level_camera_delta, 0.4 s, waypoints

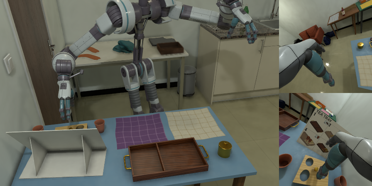R -427 743 1125, 0 100 -7, 3 -7 -100, 119, tips 21 -14 152, 30 130 154, 6 130 154. L 562 439 1360, 0 100 0, -60 0 80, 119, tips 22 14 152, 30 -130 154, 6 -130 154. Base. Camera 944, -2 50 87, 100 4 0

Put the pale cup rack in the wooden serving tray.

R472495523509511501500t500500500i500500500m500500500 L500498500500500500500 B500500500
